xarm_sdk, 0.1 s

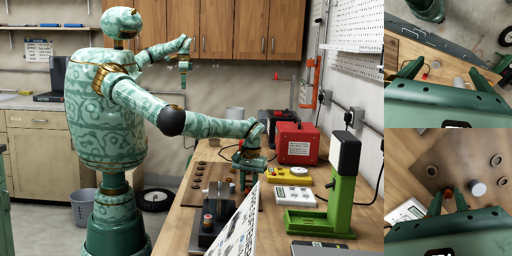R 525 -340 38, 0 0 -100, -86 51 0, 30. L 309 341 310, 0 0 -100, 0 100 0, 110. Base. Camera 276 -1489 542, 4 97 -24, 100 -4 1
right.set_servo_cartesian([525.0, -340.0, 37.7, 180.0, -0.2, -120.4])
right.set_gripper_position(230)
left.set_servo_cartesian([309.2, 340.8, 309.7, 180.0, 0.0, -179.9])
left.set_gripper_position(850)
base.move(0.0, 0.0, 0.0)

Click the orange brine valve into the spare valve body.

right.set_servo_cartesian([524.4, -340.2, 37.2, 180.0, -0.2, -120.4])
right.set_gripper_position(76)
left.set_servo_cartesian([309.1, 340.9, 309.7, 180.0, 0.0, -179.9])
base.move(0.0, -0.2, 0.0)
